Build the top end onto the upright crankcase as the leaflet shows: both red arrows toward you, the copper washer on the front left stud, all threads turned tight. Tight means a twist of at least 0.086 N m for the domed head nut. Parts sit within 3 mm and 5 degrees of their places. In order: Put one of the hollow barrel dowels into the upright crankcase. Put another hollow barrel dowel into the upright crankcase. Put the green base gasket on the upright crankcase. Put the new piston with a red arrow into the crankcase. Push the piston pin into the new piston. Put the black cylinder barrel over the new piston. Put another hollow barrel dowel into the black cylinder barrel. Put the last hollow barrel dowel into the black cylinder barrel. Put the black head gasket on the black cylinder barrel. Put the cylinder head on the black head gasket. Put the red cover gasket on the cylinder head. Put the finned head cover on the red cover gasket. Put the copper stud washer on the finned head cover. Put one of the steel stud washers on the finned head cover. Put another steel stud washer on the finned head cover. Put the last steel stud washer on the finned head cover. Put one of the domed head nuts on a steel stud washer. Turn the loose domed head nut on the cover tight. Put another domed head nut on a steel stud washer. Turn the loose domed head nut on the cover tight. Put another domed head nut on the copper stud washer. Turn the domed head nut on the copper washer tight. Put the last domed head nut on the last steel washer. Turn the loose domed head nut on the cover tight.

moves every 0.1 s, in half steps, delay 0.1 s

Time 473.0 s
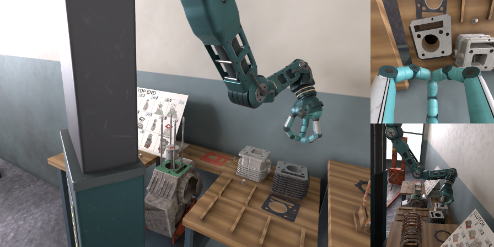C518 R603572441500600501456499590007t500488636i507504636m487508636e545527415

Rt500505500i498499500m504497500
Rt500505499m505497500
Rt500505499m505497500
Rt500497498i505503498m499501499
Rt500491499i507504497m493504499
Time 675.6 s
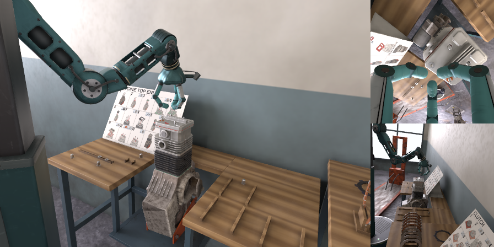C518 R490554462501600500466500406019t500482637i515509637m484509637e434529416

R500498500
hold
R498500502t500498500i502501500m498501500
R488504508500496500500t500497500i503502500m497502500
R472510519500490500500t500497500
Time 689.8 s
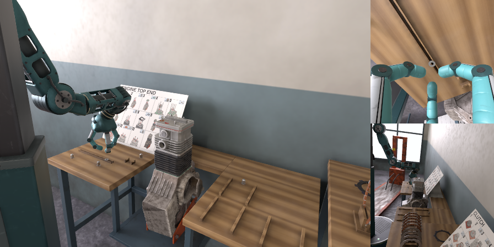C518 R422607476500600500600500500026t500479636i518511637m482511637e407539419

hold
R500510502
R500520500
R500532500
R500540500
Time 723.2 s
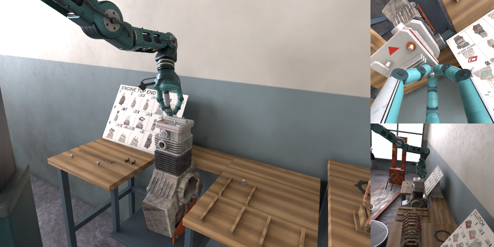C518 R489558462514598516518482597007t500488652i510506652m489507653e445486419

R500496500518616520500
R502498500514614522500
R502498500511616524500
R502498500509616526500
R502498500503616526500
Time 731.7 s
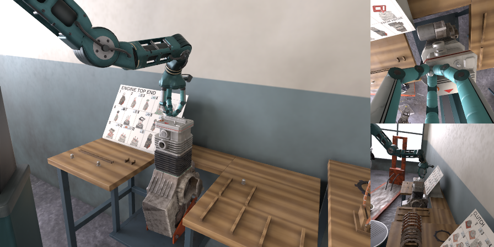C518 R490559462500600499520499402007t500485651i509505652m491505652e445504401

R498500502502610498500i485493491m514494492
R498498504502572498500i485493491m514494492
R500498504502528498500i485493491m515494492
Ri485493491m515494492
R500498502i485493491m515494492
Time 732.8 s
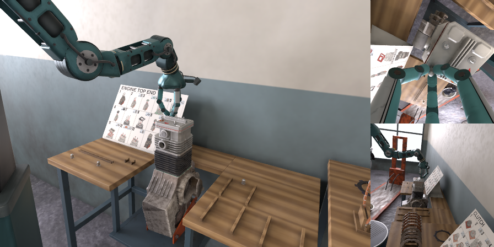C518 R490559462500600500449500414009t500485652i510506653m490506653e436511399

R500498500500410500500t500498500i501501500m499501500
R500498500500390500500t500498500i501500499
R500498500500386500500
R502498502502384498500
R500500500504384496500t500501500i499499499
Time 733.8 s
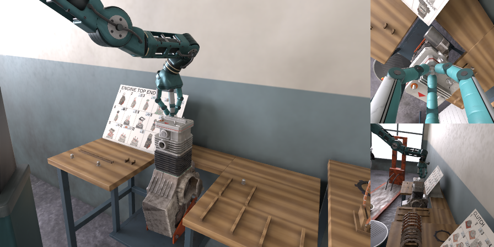C518 R490558462509599510597493477013t500485652i513507653m488507652e453491408

R498498500497386476500
R498498500493386474500
R498500498489388474500i497498499
R498500498484388478500
R498500500480388482500
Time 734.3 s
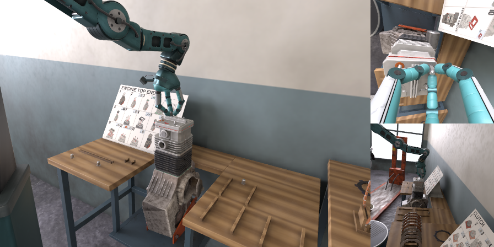C518 R490558462516597519567475570012t500486652i512507653m487507653e450487414

R500500500478388487500
R500500500476388489500
R502500502474386493500
R502500500474386497500
R502500502478386501500m501499500
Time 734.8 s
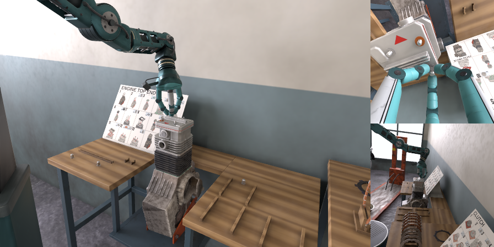C518 R490558463508599511472492596012t500485652i511506653m487508653e443487419

R502502500480386502500
R500502500484386504500i498499499
R500502500488384504500
R500500498494386502500i499499498
R502500498498392498500t500501499
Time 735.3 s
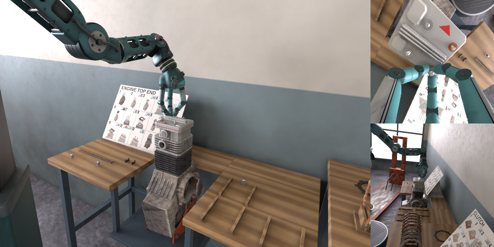C518 R490558463499600500403499525012t500485652i511506652m487507653e436499413

R502500498500430498500
hold
R500500500500496500500i500500501
hold
R500500500500494500500t500500501i502501501
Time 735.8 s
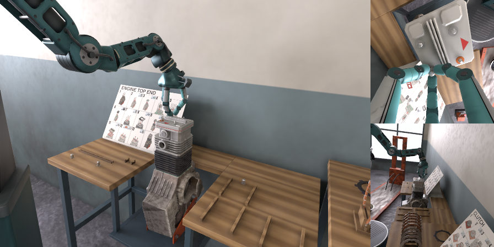C518 R490558462500600500401500484011t500486651i511506652m487507653e434507406

R498500500500464500500t500502501
R498502498500434500500i502501500
R500502498500432500500
R500502500502448500500t500503498i495497498m506496497
R498502500500466500500t500507496i490494495m512493494
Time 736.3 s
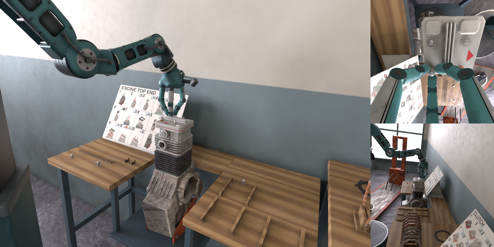C518 R490558462501600500415501447013t500486653i513507652m487507653e434510402

R498502500500490500500t500509495i488493493m514492492
R500502498500540502500t500507497i492495496m509495495
R498502498500588502500i493496496
R498502500500614500500m510494494
R500500502500618500500t500509496i492495496m511493494
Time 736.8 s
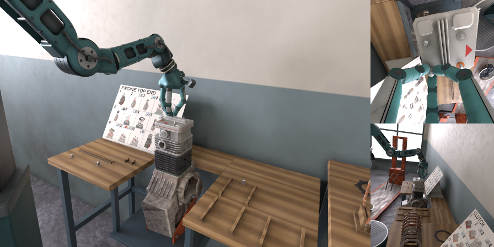C518 R489559462499600500403500474008t500486652i509505651m489506652e434509404

R500500500502618500500t500510495i492495496m512492493
R500500500504620498500t500510495i491494495m512492493
R500498498510618496500i491494495m512492493
R500498496516618494500i491494495m512492493
R498498496520618496500i491494495m512492493
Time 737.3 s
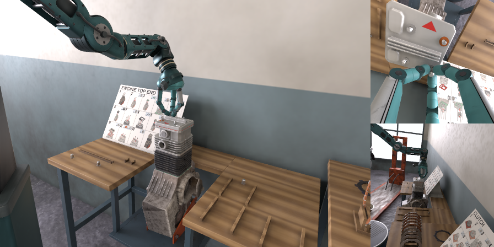C518 R489559463504600505431499572007t500487652i509505651m489506652e438495417

R498498496522618499500i491494495m512491492
R498498496524616503500i491494495m512491492
R500496494526616507500i491494495m512491492
R500498494526616511500m512491492
R498498496524616515500i490493494m512490492
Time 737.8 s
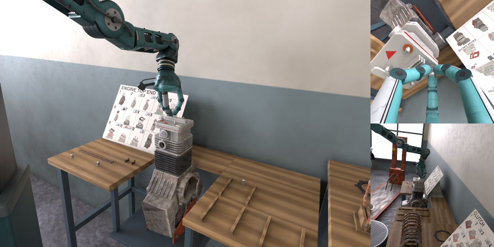C518 R490559462514598516527480594007t500488651i510506652m489506652e445486419

R498498498520616520500i489493493m512491492
R500498498517614524500i489492492m512491492
R500498500513616526500i488492492m512491492
R500498500509616526500t500507497i488492492m511491493
R502498500505616526500i487492492m511491493
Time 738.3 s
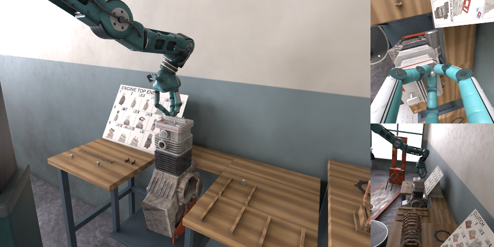C518 R490559462514598514596484521007t500488651i511506652m490506651e452486413

R502500500501618526500i487492492m511492494
R502500500497620522500t500508496i487492492m510492494
R500500500494620518500i487491492m509492494
R500502500496620512500i488491492m509493494
R500502500498620508500i488491492m509493494
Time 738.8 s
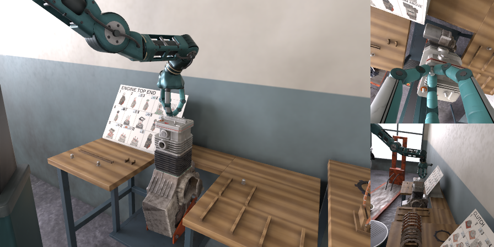C518 R490559462502600501567499426007t500487652i510506652m491505651e452494406

R498500500500620504500i488492492m509493494
R498500498502620500500i489492492m509493494
R498502498502620498500t500509495i489492493m509492494
R498500500502612496500i489492493m509492494
R500500500502572496500i490492494m508492495
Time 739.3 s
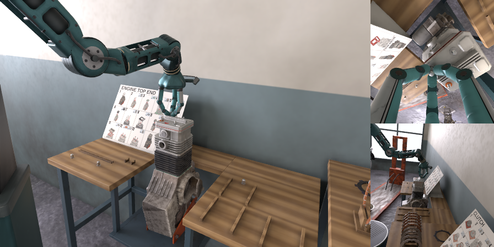C518 R490559462499600499468499405007t500487652i510506651m491505651e440508399

R500500500i490491493m508492494
R500500500502504498500i490491493m508492494
Ri490491493m508492494
Rt500507497i492493495m506494496
R500498500500498498500t500502499i497498499m502498499
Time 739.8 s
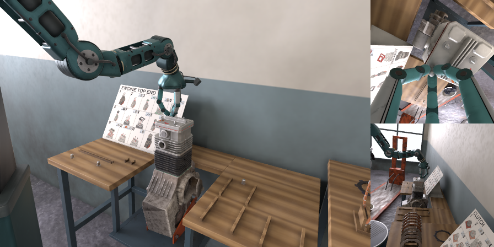C518 R490559462499600500448500414007t500487651i510506651m490506651e437510399

R500498498500488498500t500499500i501500500m500500501
R500498498500450500500t500499500i501501500m499500500
R500498498500410500500t500499500
R502496500500386500500m499500499
R502498500502382500500t500501499
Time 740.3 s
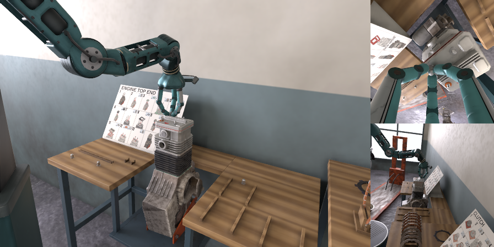C518 R490559462500600499490499401012t500484652i512507651m489506652e439509399

R502498502504382498500
R500498502504382494500i500500499
R498498500506380488500
R498498498508382484500
R498498498508382480500
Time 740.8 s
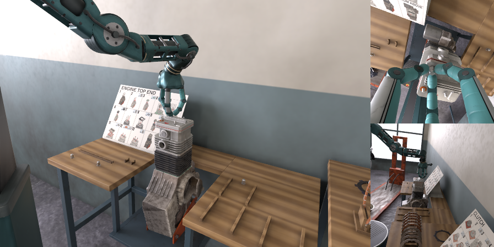C518 R490559462505600504582498443012t500484652i513507651m489506651e452495405

R498498498505382478500
R496498500499382476500i498499499
R496498500495384474500
R496498500491384474500i498499499
R496500500487384476500i498499499
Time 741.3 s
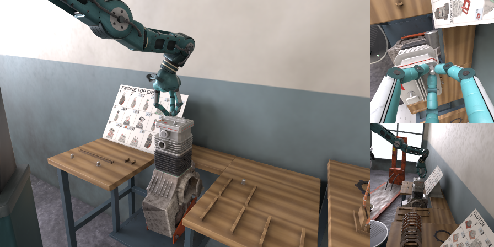C518 R490558462515597517588479542012t500485652i513507651m489507651e452486413

R498500500484386478500
R500500500480386482500t500499501i499499500
R500500500476386487500m501499500
R500500500474392491500
R500502500482430494500
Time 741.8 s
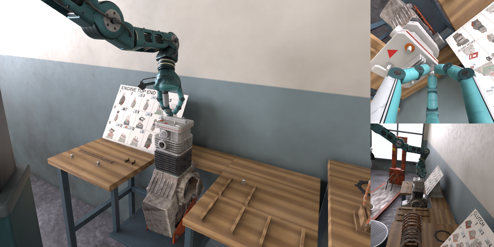C518 R490558462512598515505484599012t500485652i512507651m488507652e445486418

Ri499500500m502499499
hold
Rm503498499
R500500500500494500500t500501501i502501502m500500501
R500502502492462500500t500504501m499501501
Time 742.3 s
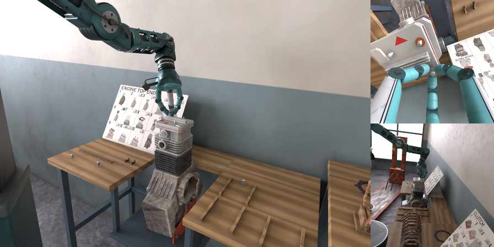C518 R490558462511599512484490598012t500485652i512507651m487507652e443487420

R500504502486432500500i502501501
R500502502486432500500t500505500
R500502502490448500500t500502498i497498498m504498498
R500500502494468500500t500505497i492496496m508495496
R500502502498490500500t500508495i489493494m512493494
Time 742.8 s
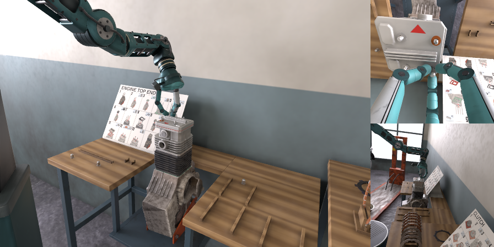C518 R490559462506600506441498581011t500488653i513507652m487508652e440491419

R498500500508536500500t500505498i495497498m507496497
R498498500518580498500t500505497m507496496
R498498498522604499500t500506497i495497498
R498498498522606503500t500507497i494496497m508495496
R498498498522606507500
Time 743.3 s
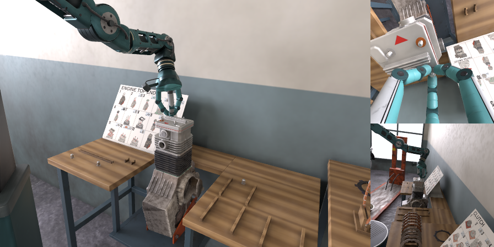C518 R490559462511598513490488599008t500489652i510506651m488507652e443488419

R500498498522606511500t500507497i493496496m509494495
R500498498520606514500t500508496i492495496m510493494
R500498500518606518500i491494495m510493494
R502498500514606520500m510493494
R502498500512604522500i491494494m510493494
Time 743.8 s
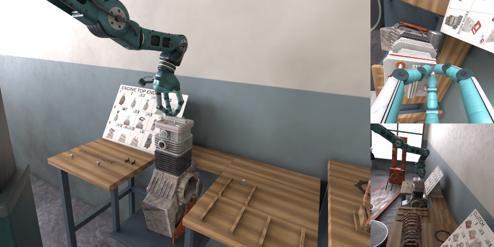C518 R489559462515597517575477562008t500490652i511506652m488507652e450485416

R504498500509606524500
R504500500505606524500i491493494m509494495
R504500500501608522500
R504500500497608522500
R502500498494608520500t500507496i491493494m508494495
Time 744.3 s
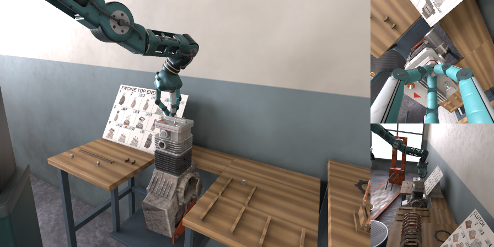C518 R490559463508599509596494473008t500489652i511506652m489506652e454488409

R502502498492608516500i491493494m508494495
R502502498494608510500i491493494m508494495
R500502496496602506500t500508496i491493494m507494496
R498500498500566502500i493494495m505495497
R498500498500526500500i492493495m505495497
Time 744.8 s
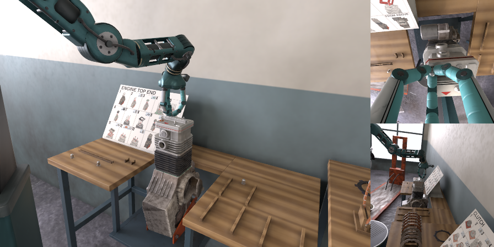C518 R490559463499600500537500407006t500489652i510506651m490506651e448500402

Ri492492495m506495497
R500502496i491492494m506494496
R500502496500502498500t500509496i489490493m509493495
R500502496500520498500t500512494i486488490m513491492
R500502496500538498500t500513493i485488489m513490491
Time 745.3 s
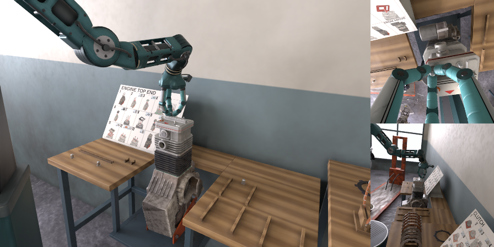C518 R490559463499600501530501405007t500489652i511506651m490506652e447502401

R500502496498546498500i486488490m513490492
R498502496498548500500i486488490m512490492
R498502496500548500500i486488490m512490492
R498502496500550498500i486487490m512490492
R498500496498550498500i486487490m512490492
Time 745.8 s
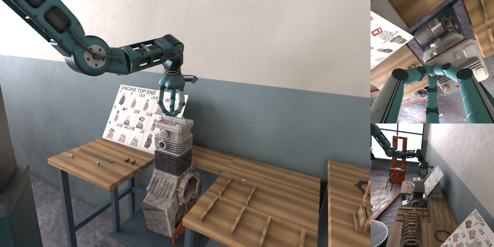C518 R490559463499600501490501401007t500489652i510506651m490506651e442507399

R498500496498548498500i486487490m512490492
R498502496498548498500i486487490m512490492
R498502496500546498500i486486489m512490492
R498500496500532500500i486486489m512490492
Ri486486489m511490492
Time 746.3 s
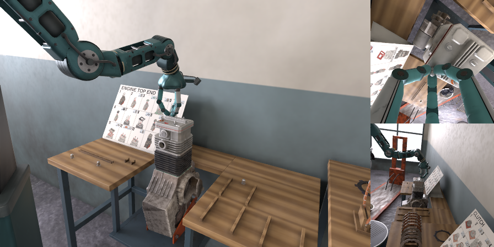C518 R490559463500600501451501413007t500489652i510506651m490506651e437510399

Ri486486489m511490492
R498500496498500498500i486486489m511490492
Ri486486489m511490492
Rt500510495i489490492m508492494
Rt500503499i496496498m503497499
Rt500499500i501500500m499500500
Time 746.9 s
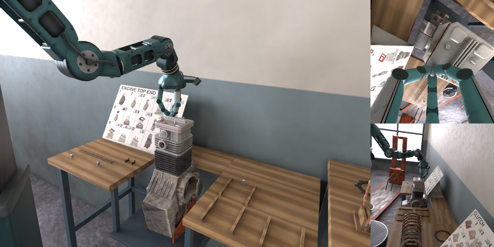C518 R490559463500600501448501414007t500488652i511506651m489506651e436511399

Rt500499500m499501500
Rt500499499i501501499m498501499
Rt500499499i502501500m498501500
Rt500494499i505503500m495503500
Rt500491500i507504501m494503501
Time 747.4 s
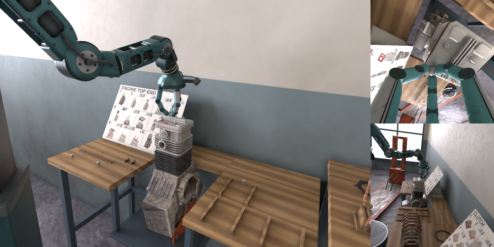C518 R490559462500600500448500414014t500485652i513508651m487507651e436511399

Rt500493500i505503501m495503501
Rt500497500
R500498500
R500490500t500501500m499501500
R500480500
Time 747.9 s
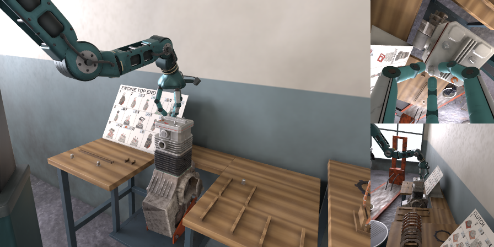C518 R490559462500600500448500414027t500477652i519511652m482511652e436511399

R500466502
R500458500
R500460500
R500472500
R500486500
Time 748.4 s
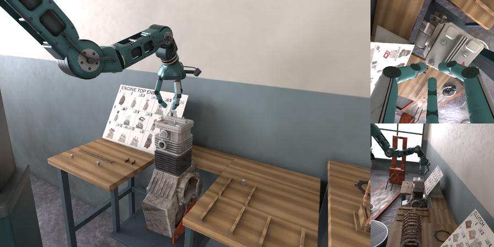C518 R490550462500600501448501414027t500478652i519511652m481511652e437510400

R500496500
hold
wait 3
R486500504500496500500
R468502511500490500500
R440508519500480500500
